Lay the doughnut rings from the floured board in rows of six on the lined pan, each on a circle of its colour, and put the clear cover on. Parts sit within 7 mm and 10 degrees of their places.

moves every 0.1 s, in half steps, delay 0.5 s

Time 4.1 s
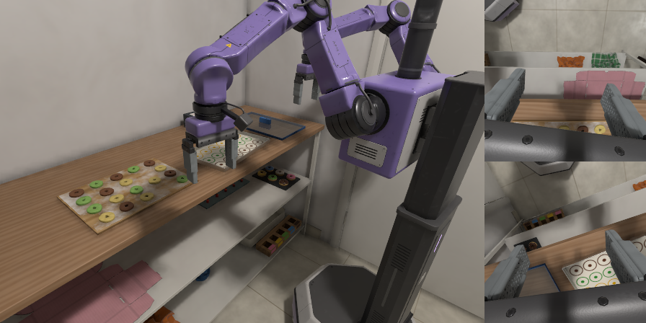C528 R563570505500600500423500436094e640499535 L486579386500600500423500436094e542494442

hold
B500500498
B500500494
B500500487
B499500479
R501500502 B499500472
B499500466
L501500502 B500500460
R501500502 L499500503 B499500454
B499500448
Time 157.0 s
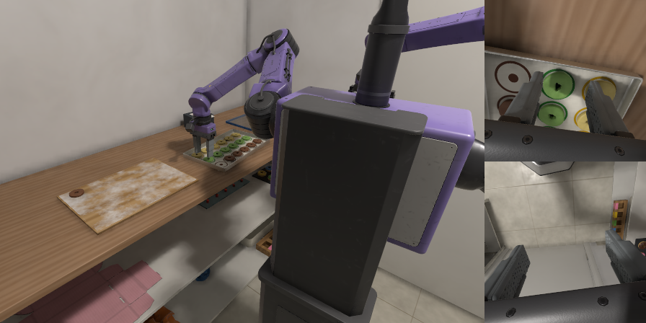C528 R598570455500600500418500557094e647499389 L465623501500600500418500557054e533522486

L377500417e385526491
L375500418e384528485
L375502418e385534478
L375502418e387538472
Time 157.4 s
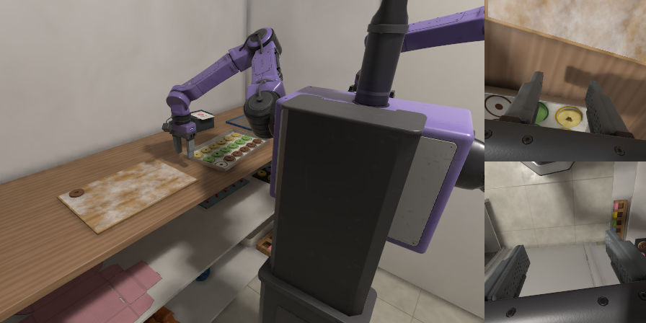C528 R598570455500600500418500557094e647499389 L447620490500600500418500557054e519522488

L377502417e387542463
L377504417e389548458
L377504417e391552450
L375506418e395562444
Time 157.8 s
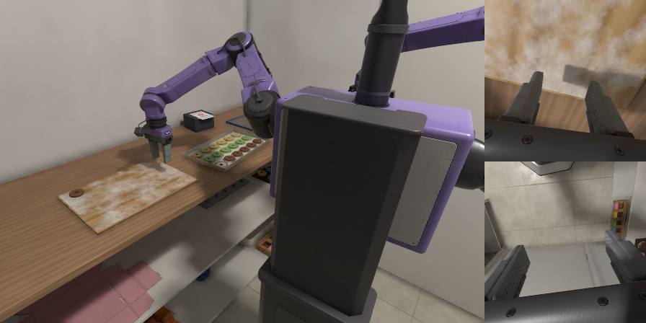C528 R598570455500600500418500557094e647499389 L428620478501600500418501557054e501525487

L375506418
L375506418501498502500
L376506420
L387508428
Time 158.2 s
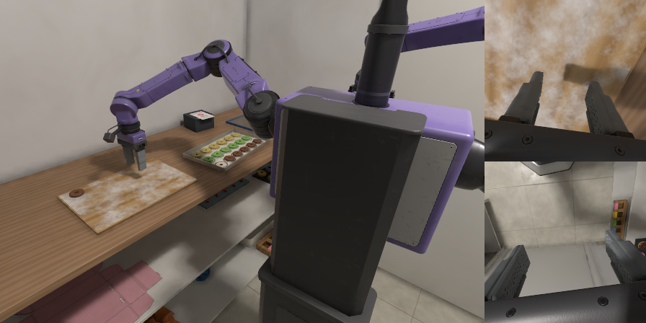C528 R598570455500600500418500557094e647500389 L409620465501600500418501557054e483531482

L404510439
L427510454501502502500
L450506467
L470502481
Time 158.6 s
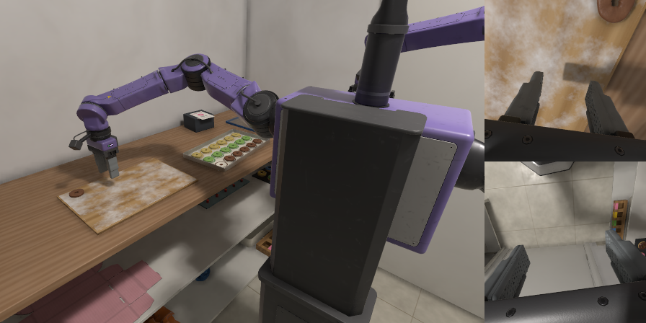C528 R598570455500600500418500557094e647500389 L389621453501600500418501557054e467541473

hold
hold
hold
L498498501500500500500
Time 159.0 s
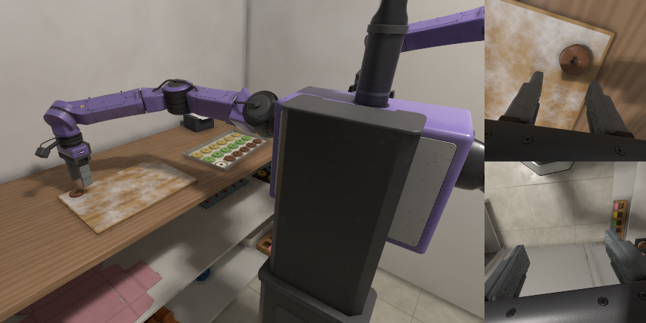C528 R598570455500600500418500557094e647500389 L373622442501600500417501556054e455558460

hold
hold
hold
L501522497
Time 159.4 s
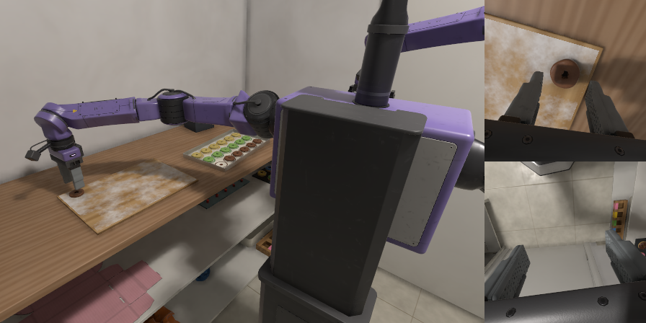C528 R598570455500600500418500557094e647500389 L370622440500600500418500557054e452562454

L503542496
L503552496
L502546499
L500532500
